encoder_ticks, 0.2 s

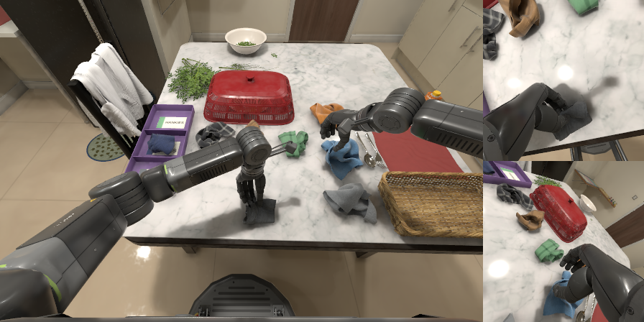R joints 86 62 -98 103 65 -45 32, 513 -273 160, 0 0 -100, 94 34 0, 40, tips 15 20 124, 21 74 125, 4 74 125, -12 75 122, -28 77 109. L joints 53 7 -71 84 54 -97 82, 367 -56 47, -62 -16 -76, -74 -18 64, 1, tips 14 -40 124, 21 -56 125, 3 -56 125, -13 -51 121, -28 -53 109. Torso joints 320. Base. Head 0 52. Camera 78 -2 643, 60 0 -80, 0 -100 0
3025,2755,931,3225,2792,1539,2408,40,15,20,124,21,74,125,4,74,125,-12,75,122,-28,77,109,2649,2131,1240,3002,2657,949,2981,1,14,-40,124,21,-56,125,3,-56,125,-13,-51,121,-28,-53,109,320,0,0,2048,2049,2639

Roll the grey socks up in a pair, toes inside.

3025,2755,931,3225,2792,1539,2408,40,15,20,124,21,74,125,4,74,125,-12,75,122,-28,76,109,2650,2128,1240,2988,2656,955,2972,0,19,-70,109,20,-38,118,4,-48,121,-13,-51,121,-28,-53,109,320,0,0,2048,2047,2638
